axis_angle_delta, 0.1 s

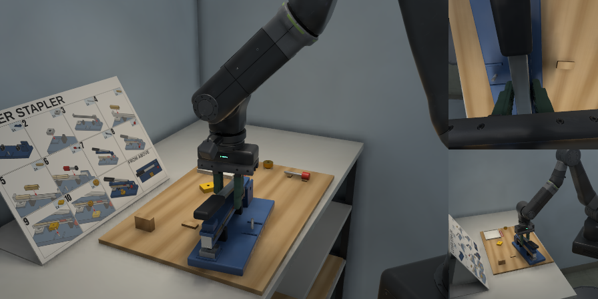R 409 314 923, 0 0 -100, 60 80 0, 27. Base. Camera -324 558 1349, 88 -28 -38, -31 -95 -1

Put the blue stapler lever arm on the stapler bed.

position: 0.0 0.0 0.0; rotation: -0.83 0.55 -0.10 0.1; gripper: 4.2
base: 0.0 0.0 0.0
